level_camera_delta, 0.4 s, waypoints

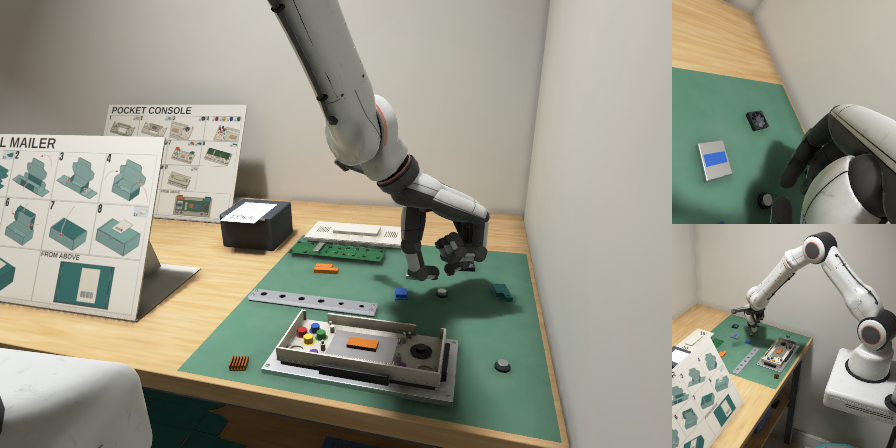R 164 365 677, 7 99 -13, 92 -2 39, 2, tips 24 49 154, 26 84 157, 9 61 105, -14 57 94, -30 55 85. Base. Camera 1199, -1 36 93, 100 4 0

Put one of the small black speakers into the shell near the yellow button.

R501502501501500500499t500501500i500499500m500500500r500500500l500500500
